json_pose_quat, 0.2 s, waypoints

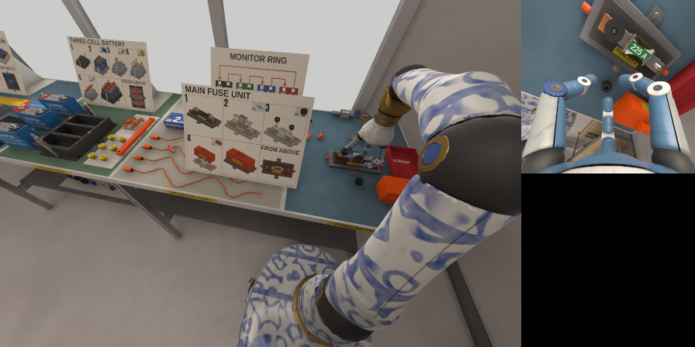R 487 -81 93, -1 -1 -100, 7 -100 1, 38, tips 0 -27 147, 23 13 146, -23 13 146. Base. Camera 13 167 542, 60 13 -79, 21 -98 0
{"arm": {"position": [0.487, -0.081, 0.093], "rotation": [0.003, 0.999, 0.034, -0.005], "gripper": 0.038, "thumb": [0.000, -0.027, 0.147], "index": [0.023, 0.013, 0.146], "middle": [-0.023, 0.013, 0.146]}, "base": [0.000, 0.000, 0.000]}

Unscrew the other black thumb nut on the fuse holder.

{"arm": {"position": [0.504, -0.071, 0.092], "rotation": [0.004, 0.982, -0.189, -0.001], "index": [0.024, 0.014, 0.146], "middle": [-0.024, 0.014, 0.146]}}
